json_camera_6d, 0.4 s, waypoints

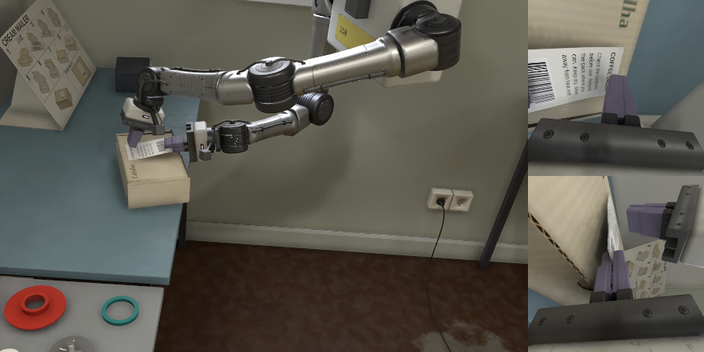R -251 -83 1620, -99 11 -8, -5 -81 -58, 0. L -339 -93 1580, -42 80 42, -85 -19 -48, 0. Base. Camera 965, 10 -82 -57
{"right": {"position": [-0.251, -0.083, 1.620], "rotation": [0.126, 0.571, -0.811, -0.046, -0.813, -0.580], "gripper": 0.000}, "left": {"position": [-0.339, -0.093, 1.580], "rotation": [0.309, 0.564, -0.766, -0.854, -0.190, -0.485], "gripper": 0.000}, "base": [0.000, 0.000, 0.000]}

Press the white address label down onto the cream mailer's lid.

{"right": {"position": [-0.249, -0.082, 1.619], "rotation": [0.126, 0.571, -0.811, -0.046, -0.813, -0.580], "gripper": 0.000}, "left": {"position": [-0.341, -0.077, 1.590], "rotation": [0.309, 0.564, -0.766, -0.854, -0.190, -0.485], "gripper": 0.000}, "base": [0.000, 0.000, 0.000]}
